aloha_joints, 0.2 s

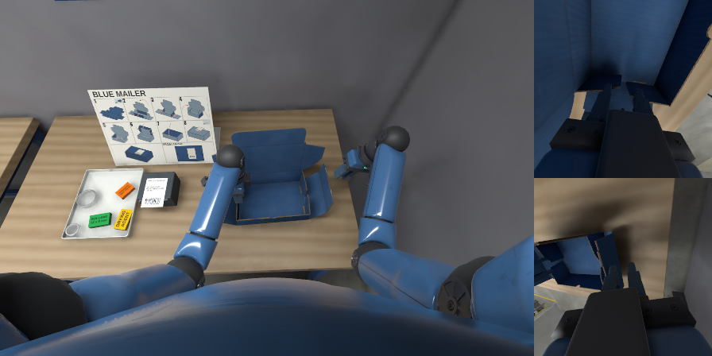R joints 18 12 96 23 -109 -13, 501 -268 145, 8 36 -93, 6 -93 -36, 20. L joints -18 9 92 0 -102 -69, 467 83 87, -1 0 -100, -100 -5 1, 41. Torso joints 819. Base. Head -2 61. Camera 89 -4 877, 48 -2 -87, -3 -100 0
[-0.323, 0.162, 1.610, 0.006, -1.781, -1.197, 0.43, 0.314, 0.216, 1.676, 0.399, -1.903, -0.228, 0.21, 0.819, 0.000, 0.000, 0.000, -0.033, 1.068]

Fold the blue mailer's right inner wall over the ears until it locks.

[-0.313, 0.172, 1.555, 0.011, -1.754, -1.201, 0.47, 0.337, 0.250, 1.454, 0.458, -1.799, -0.294, 0.21, 0.818, 0.000, 0.000, 0.000, -0.034, 1.068]
